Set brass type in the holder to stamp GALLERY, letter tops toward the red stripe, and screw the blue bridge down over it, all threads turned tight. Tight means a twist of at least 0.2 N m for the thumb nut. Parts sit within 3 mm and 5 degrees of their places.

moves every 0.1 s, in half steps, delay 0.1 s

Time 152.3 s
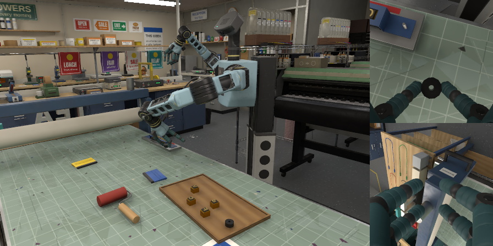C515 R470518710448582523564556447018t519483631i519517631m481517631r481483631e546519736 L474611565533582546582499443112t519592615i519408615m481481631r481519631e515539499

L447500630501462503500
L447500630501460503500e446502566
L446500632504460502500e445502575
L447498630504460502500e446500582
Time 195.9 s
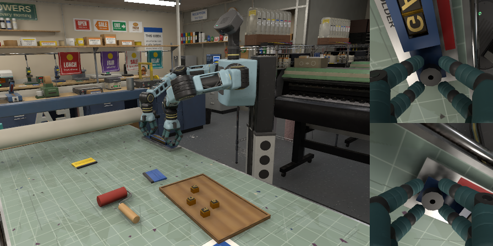C515 R440623638501600500595499470016t518483632i519516631m481517632r481484631e492538687 L479622590500600500586500552016t518516631i519484631m481484631r481517631e498539522

R502496501499362502500 L502500501500362500500
R502498501500368500500e501504498 L503498499502368501500
R502498501500408500500 L503498499500406500500
R503500499500452500500
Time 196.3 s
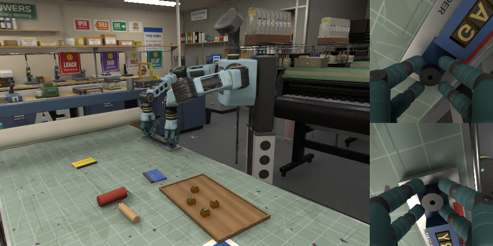C515 R440622638500600500588500548016t518483632i519516631m481517632r481484631e492539688 L479622590500600500522500598016t518516631i519484631m481484631r481517631e498541521

hold
L502500501
hold
hold
hold
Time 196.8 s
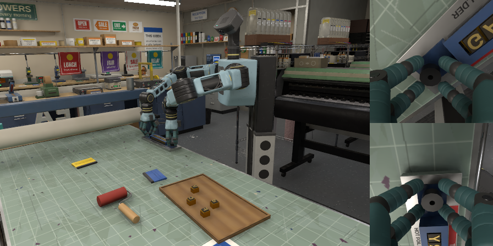C515 R440623638500600500581500558016t518483632i519516631m481517632r481484631e492538687 L479622590500600500510500599016t518516631i519484631m481484631r481517631e498542521

R502498501 L503500499
L503502499
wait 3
Rt500506500i500494500m500494500r500506500 Lt500495500i500505500m500504500r500495500
hold
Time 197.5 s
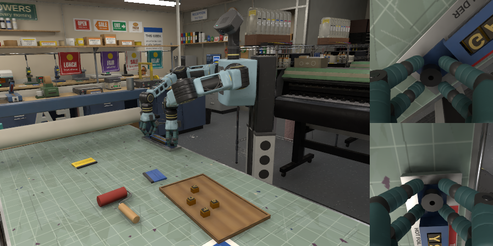C515 R440623638500600500581500558016t518483632i519516631m481517632r481484631e492538687 L479622590500600500510500599016t518516631i519484631m481484631r481517631e499542521

Rt500506500m500494500 Lt500495500i500505500m500504500r500495500
Rt500506500i500494500m500498500r500506500 Lt500495500i500505500m500505500r500495500
Rt500506500i500494500m500499499r500506500 Lt500495500i500505500r500495500
Rt500506500i500494500r500501500 Lt500495500i500505500m500504500r500495500
